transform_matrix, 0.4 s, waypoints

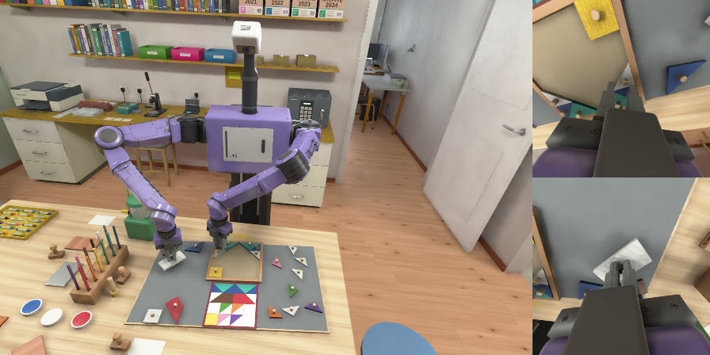R 369 -281 61, 0 0 -100, 33 -94 0, 10. L 295 -101 62, 1 0 -100, -49 -87 0, 23. Base. Camera 1161 67 907, -86 1 -51, -1 100 4
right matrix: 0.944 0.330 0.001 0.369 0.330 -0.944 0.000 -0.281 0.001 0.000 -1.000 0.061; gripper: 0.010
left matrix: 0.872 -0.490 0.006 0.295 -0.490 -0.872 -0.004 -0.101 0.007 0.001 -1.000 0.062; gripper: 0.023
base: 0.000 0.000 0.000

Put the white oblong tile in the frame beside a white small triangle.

right matrix: 0.769 0.640 0.001 0.373 0.640 -0.769 -0.002 -0.129 -0.001 0.003 -1.000 0.074; gripper: 0.008
left matrix: 0.914 -0.407 0.003 0.276 -0.407 -0.914 0.000 0.045 0.003 -0.001 -1.000 0.074
